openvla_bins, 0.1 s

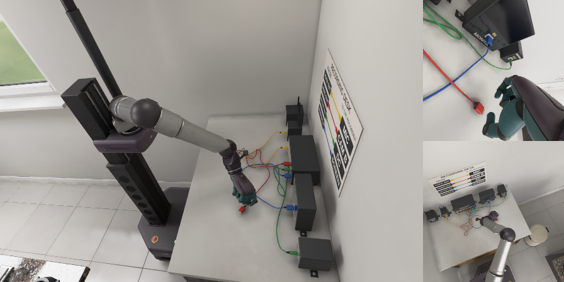R 130 255 964, -12 89 43, 71 38 -59, 19, tips 17 23 106, 17 70 108, 7 43 74, -10 40 66, -21 39 60. Base. Camera 911, -18 -71 -68

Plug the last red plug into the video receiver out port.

128 133 132 128 128 128 49 128 128 128 128 128 128 128 128 128 128 128 128 128 128 128 128 128 128
